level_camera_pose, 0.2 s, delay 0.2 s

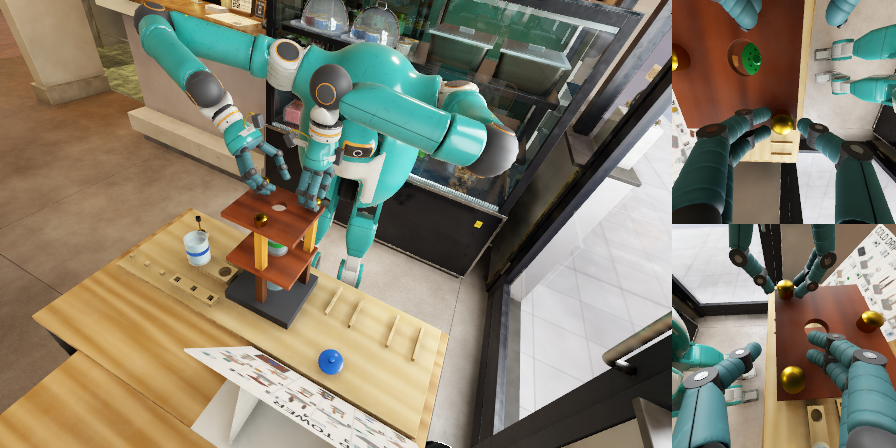R -72 418 587, 69 64 -34, -43 -1 -90, 50, tips 0 -34 146, 12 34 146, -12 33 147. L 21 415 538, 1 100 0, 45 0 89, 29, tips 0 23 146, 12 -23 147, -12 -22 146. Base. Camera 751, 10 67 74, 99 -15 0
R482604397569564466457499410050t500500500i500500500m500500500 L505604384501600500545500589029t500500500i500500500m500500500 B500500500

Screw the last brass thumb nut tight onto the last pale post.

R482605397569564467456500410050m500499500 L505604384501600500462501592029i500500499
